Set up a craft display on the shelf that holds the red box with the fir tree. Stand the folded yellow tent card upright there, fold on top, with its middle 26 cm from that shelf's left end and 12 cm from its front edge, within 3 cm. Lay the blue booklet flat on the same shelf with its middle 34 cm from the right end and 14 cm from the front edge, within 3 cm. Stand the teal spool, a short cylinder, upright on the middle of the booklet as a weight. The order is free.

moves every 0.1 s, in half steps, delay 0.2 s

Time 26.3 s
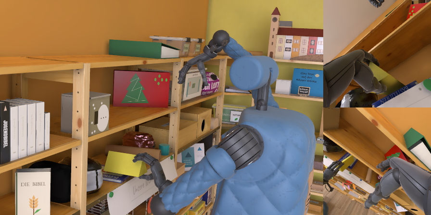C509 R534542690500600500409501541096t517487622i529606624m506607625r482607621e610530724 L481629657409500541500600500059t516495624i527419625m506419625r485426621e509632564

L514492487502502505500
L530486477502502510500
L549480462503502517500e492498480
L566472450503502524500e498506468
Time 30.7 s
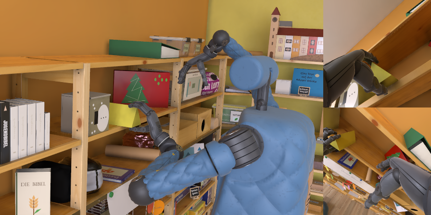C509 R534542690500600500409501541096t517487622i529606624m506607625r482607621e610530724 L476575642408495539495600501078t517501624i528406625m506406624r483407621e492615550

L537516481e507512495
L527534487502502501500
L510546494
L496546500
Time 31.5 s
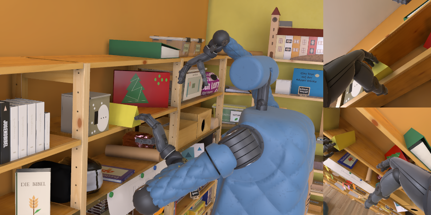C509 R534542690500600500409501541096t517487622i529606624m506607625r482607621e610530724 L479587641409494541495600502078t517501624i528406625m506406624r483407621e495621547

L449498521e490482511
L451498518e492486512
L459496515
L469498513
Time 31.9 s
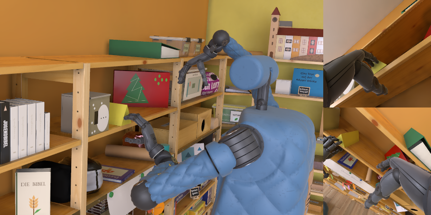C509 R534542690500600500409501541096t517487622i529606624m506607625r482607621e610530724 L467587646409494541495600502078t517501624i528406625m506406624r483407621e493617550

L480498508
L490496502
L496496498
hold
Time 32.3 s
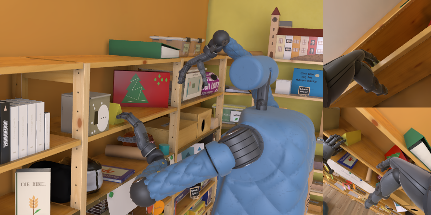C509 R534542690500600500409501541096t517487622i529606624m506607625r482607621e610530724 L462587649409495541495600502078t517501624i528406625m506406624r483407621e492616551

hold
R496510491 L508496493
R489528486501498503500t500502501i500498501m500497500r500497500 L517494488
R479552480502498505500t500508502i499492501m500492500r501492500 L534496481502500505500
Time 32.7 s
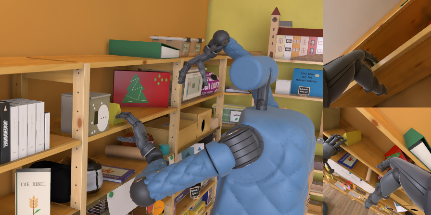C509 R534543689500600500409501541096t517487622i529606624m506607625r482607621e610530725 L462587648409495541495600502078t517501624i528406625m506406624r483407621e492616551

R470570476504498506500t500511501i499489501m500488500r501488500 L548498473504500509500e504508488
R462580469505498507500t500510501i499489500m500488500r501489500 L548500459507500513500e503508477
R456582467504498509500t500512500i499489500m500488500r501488500 L538502443508500515500e502506461
R455584466503496508500t500506500i500498500m500498500r501494500 L516502425505500512500e499500439
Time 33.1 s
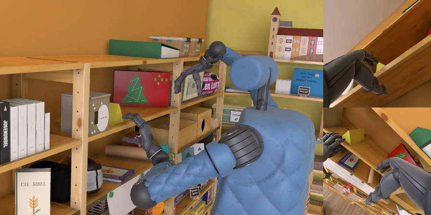C509 R527557685496600502408495539081t517498624i528595625m506596625r483595621e606533726 L471587643409488541489599505078t517501624i528406625m506406624r483407621e493618548

R454584467503496508500t500509501i500495501m500498500r501494500 L495502412504500506500e498492420
R455584468503498508500t500501500i500498500m500498500r500499500 L481502405e499486410
R455584468503498508500t500504500i500496500m500495500r500496500 L476502405501500503500e502478407
R455584468504496509500m500495500 L476502405501498503500e509474408
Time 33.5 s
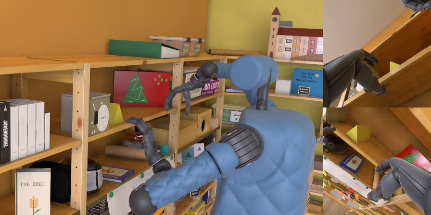C509 R516576679490599504408489537067t517506624i527589625m506591625r484588621e596536726 L471588626410482540484598508078t517501624i528406625m506406624r483407621e493617531

R455582470504496511500t500502500m500499500 L477502408501498503500e514472411
R454582472502496510500t500514499i499491499m500495499 L478504410501500503500e518470417
R450580475504496509500t500501500i500499500m500498500 L481502418
R443576475504496509500t500507500i500496500m500496500e427532476 L486500439
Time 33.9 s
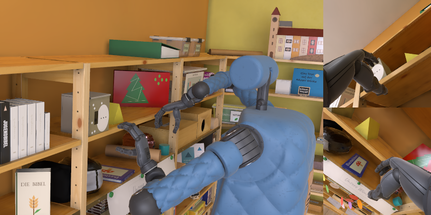C509 R505595673484598506408482534059t517510624i527585625m506587624r484585621e582541724 L466589606411480540482598508078t517501624i528406625m506406624r483407621e496610511

R438572477504496511500t500494500i500503500m500501500e429536473 L491498460
R433568482505496512500m500501500e431542472 L497498480502498501500
R432566483506496510500e434546471
R429566486506494510500t500497500e439546469
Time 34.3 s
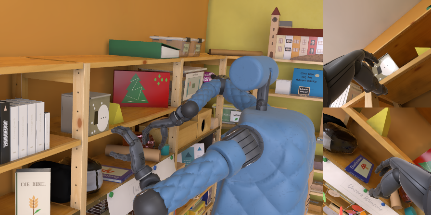C509 R491612667477597510408475530056t517511624i527584625m506585624r484585621e567548719 L463589595411480540481598508078t517501624i528406625m506406624r483407621e499606502

R428564488505494507500e443552467
R429558489505496507500e451550468
R433550491505496507500e456546467
R449538494e469534473
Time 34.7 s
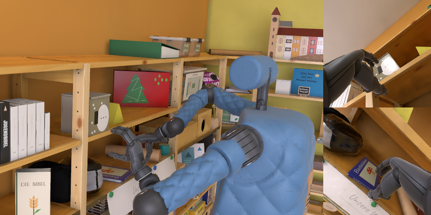C509 R474627664472595513408469526060t517509624i527585625m506585624r484585621e554559711 L463589596410479539481598509078t517501624i528406625m506406624r483407621e499607502

R467522499503498504500
R486508502
hold
hold
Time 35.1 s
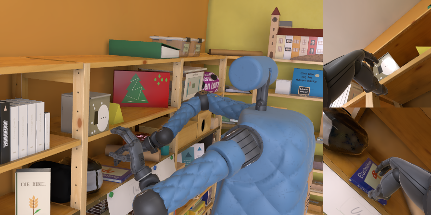C509 R466633663469594514409467523060t517509624i527585625m506585624r484585621e549564707 L463589596410479539481598509078t517501624i528406625m506406624r483407621e499607502

hold
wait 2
R504496502 L505498503
R505494503 L504498505
hold
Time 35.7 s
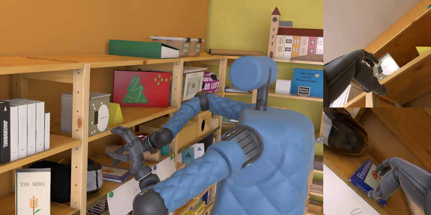C509 R466633663469594514409466523060t517509624i527585625m506585624r484585621e549564707 L463589596410479539481598509078t517501624i528406625m506406624r483407621e499607502

hold
L504496500
hold
R504500502
R504504502
R500512504
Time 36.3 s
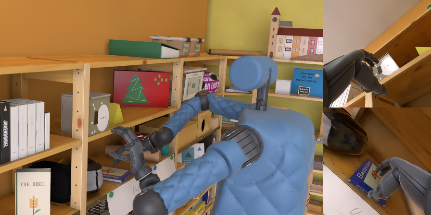C509 R466633664469594514409466523060t517509624i527585625m506585624r484585621e550564707 L463589596410479539481598509078t517501624i528406625m506406624r483407621e499607503

R493518505
R483518507 L504498502
R471514508
R458508508e485510481
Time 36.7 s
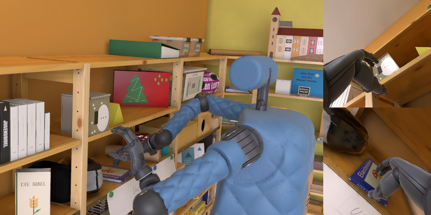C509 R464636664469594514409466523060t517509624i527585625m506585624r484585621e549567707 L463589596410479539481598509078t517501624i528406625m506406624r483407621e499607503

R446506509e477512470
R437502509t500503500e473514464
R436500508e474514462
R437498509e475514460
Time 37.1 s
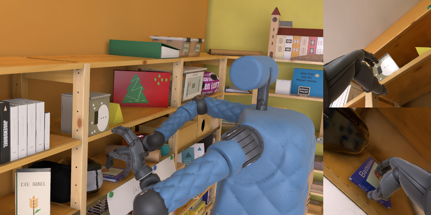C509 R454638666469594514409467523062t517506624i527585625m506585624r484585621e544569701 L463589596410479539481598509078t517501624i528406625m506406624r483407621e499607503

R442496509t500504500e477520461
R452496507e481530470
R463498506e488534476
R475500505
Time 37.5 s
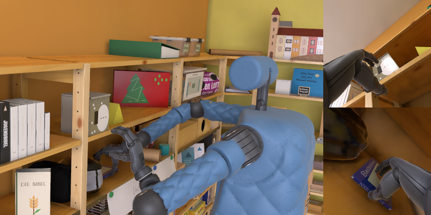C509 R440638668470594514409467523061t516508624i527585625m506585624r484585621e540573693 L463589596410479539481598509078t517501624i528406625m506406624r483407621e499607503

R484498505t501504500
R490498506t502508500
Rt502511500
R495500504t502513500
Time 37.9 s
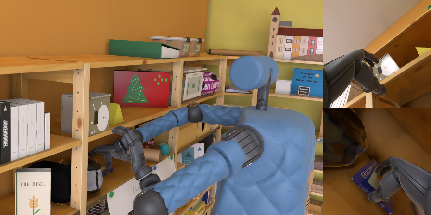C509 R435638668470594514408467523067t516502623i527585625m506585624r484585621e538576690 L464589596411479539481598509078t517501624i528406625m506406624r483407621e499607503

Rt502514500
Rt502516500
R495496504502502505500t502517500
R496490503504502509500t502518500
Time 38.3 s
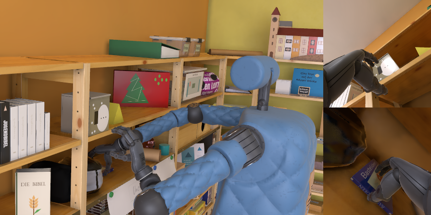C509 R435638668470594514408468523067t516502623i527585625m506585624r484585621e538576690 L463589596410479539481598509078t517501624i528406625m506406624r483407621e499607503

R498478504506500514500t502520500
R501462503509500522500t503521500
R504448502513500531500t503523500
R504442502514500534500t503524499
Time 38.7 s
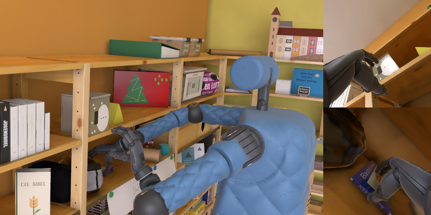C509 R435635668462591517411459522067t516501623i527585625m506585624r484585621e539576692 L463589596410479540481598509078t517501624i528406625m506406624r483407621e499607503

R501442503513500536500t501511501i500498500m500499500r500497500e505492512
R498446504515500537500t501511501i500496500m500498500r501494500
R498452504515500537500t501509501
R499458502515500537500
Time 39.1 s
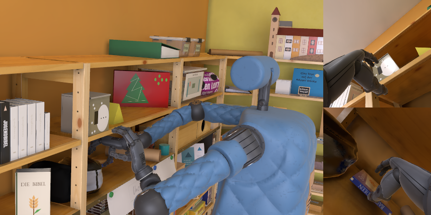C509 R436623668442577526424437516066t516501623i527583625m506584624r484583621e541574696 L463589596410479539481598509078t517501624i528406625m506406624r483407621e499607503

R503464504515502537500
R504470506515502537500t502513501i500498500m500499500e496518494
R502476505515500537500t502514501e496522491
R501484507515498537500t502515500i500498500m500499500e500538496
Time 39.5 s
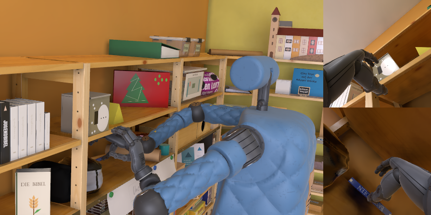C509 R436615667426558534441420509065t516500623i527581625m506583624r485579621e541576696 L463589596410479539481598509078t517501624i528406625m506406624r483407621e499607503

R500492509515500537500t502517500i500498500m500498500e503550495
R499498511515500537500t502517500i500497500m500498500r500499500
R495506511515500537500t503517500i500494500m500496500r500497500
R492516512513498531500t503515499i499492499m500493499r501494500
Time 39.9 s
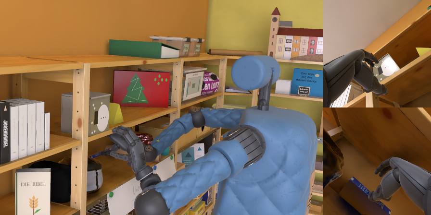C509 R438611667415536539461408500052t515511623i526578625m506581624r485579621e542584695 L464589596411479539481598509078t517501624i528406625m506406624r483407621e499607503

R491520509509498522500t503509499i499492499m500493499r501494500
R489518508503498508500t501508499i499492499m500492499r501492500
R493512505496498495500t501507499i500494499m500494500r501493500
R491508509492500485500t500506499i500495499m500494500r501494500
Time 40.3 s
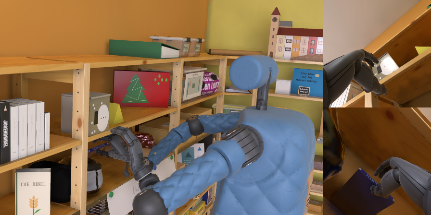C509 R435615669411521540474404494029t517525622i526569624m506574624r485572621e541591691 L462590597410480539482598509078t517501624i528406625m506406624r483407621e499607503

R486508511490500479500t500506499i500495500m500495500r500495500
R486506511491500482500t500506499i500495500m500495500r500496500
R489504508495500488500t500507499i500495500m500496500r500496500
R495500504498500495500t501508498i500495499m500495499r500496500
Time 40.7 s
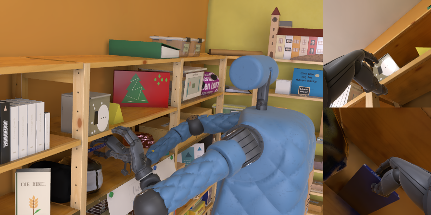C509 R432618670414535538462407500017t518531621i525563623m506567624r486565621e541589692 L463589596410479539481598509078t517501624i528406625m506406624r483407621e499607503

Rt501509498i500494498m500495499r500496500
Rt501510498i499492498m500495499r500496500
Rt501511498i499491498
Rt501512497i499490498m500497500r500498500
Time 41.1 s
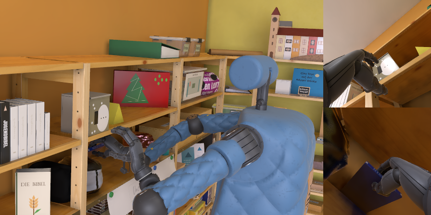C509 R431619671415538538460409501010t518534621i525562624m506561623r486560621e541589692 L463589596410479539481598509078t517501624i528406625m506406624r483407621e499607503

R504496500t501514495i499488496m500496499r500497500
R506494501501500503500t501516495i499486496m500495499
R510492498504500506500t502517494i499486495m500495499r500497500
R518488496505500512500t502519493i499485495
R527484491506500514500t502521492i499484494m500494498r500495498
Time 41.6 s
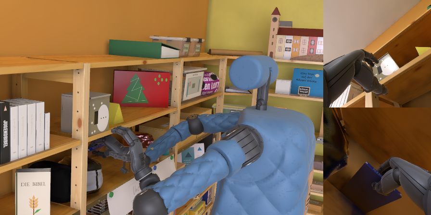C509 R431618671415536538461408501009t517534622i525561624m506559623r486558622e541589692 L463589596410479539481598509078t517501624i528406625m506406624r483407621e499607503

R533480488508500520500t502522492
R531480487510500521500t502523491i499483494m500493497r500494498
R524484492507500517500
R515488497505500512500t503525490i499482493r500495498
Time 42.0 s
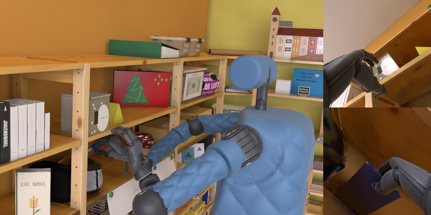C509 R436615668412524540472404496009t517534622i525560625m506559624r487557621e542591693 L463589596410479539481598509078t517501624i528406625m506406624r483407621e499607503

Rt503526489m500493497
R504496500t503527488i498481492
hold
hold
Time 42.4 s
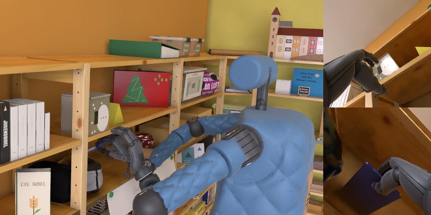C509 R438614668410518540478403493009t517534622i525560625m506558624r487556621e542592693 L463589596410479539481598509078t517501624i528406625m506406624r483407621e499607503

hold
hold
hold
R506494501
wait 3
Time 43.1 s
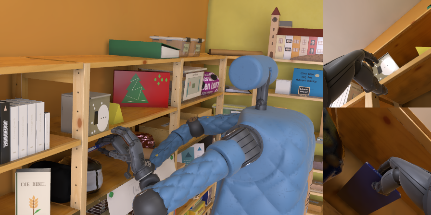C509 R438614667410518540477403493008t517534622i525560625m506559624r487556622e542592693 L463589596410479539481598509078t517501624i528406625m506406624r483407621e499607503

R520498497502500505500
R539500489504500509500
R565502482508500515500e518528518
R589502476510502521500e525542522
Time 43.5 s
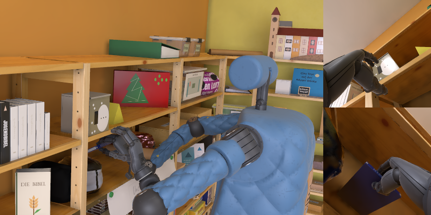C509 R442614666410515540480402492009t517534622i525560625m506559624r487556622e542593694 L463589596410479539481598509078t517501624i528406625m506406624r483407621e499607503

R602502471510502521500e528546521
R606502468511502523500e529548517
R606504468511502523500e537560515
R606504468511502523500m500492496r500496499e546570512
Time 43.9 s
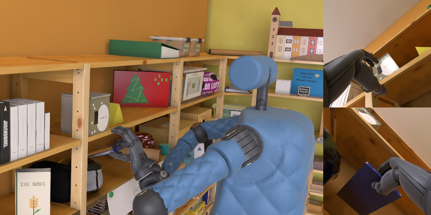C509 R462615660409499542494401485008t517534622i525560625m506559624r487557622e549602699 L463589596410479540481598509078t517501624i528406625m506406624r483407621e499607503

R607500471511502526500e552570513
R608496474512500524500e557568511
R607488478511500523500e563560517
R607480483509498522500e570554517
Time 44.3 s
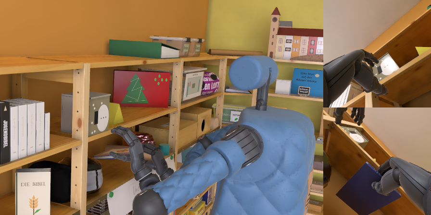C509 R485615653411482542510403477008t517534622i525560625m506559624r487557622e560616702 L463589596410479540481598509078t517501624i528406625m506406624r483407621e499607503

R607476485510498521500e574552517
R606472486511498522500e567536518
R602468489511498522500
R595460494511498523500
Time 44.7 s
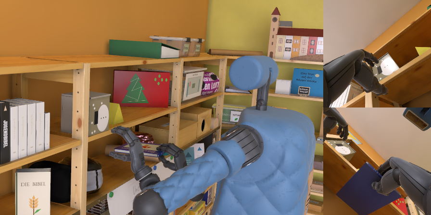C509 R508610650414467539523407472008t517534622i525560625m506559624r487557622e575627706 L463589596410479540481598509078t517501624i528406625m506406624r483407621e499607503

R581446508511498522500
R565432522511498519500
R546422533511498519500e519452550
R528418541509500518500e515444550
